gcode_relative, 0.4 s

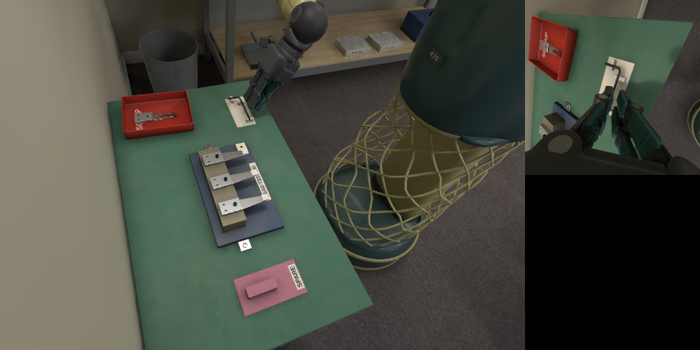R 661 -74 50, 50 3 -87, -86 -5 -50, 9. Camera 890 523 605, -26 -52 -81, -95 30 11

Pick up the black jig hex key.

G91 G1 X9.9 Y-1.0 Z-12.4 A0.0 B0.0 C-1.0 S9.7
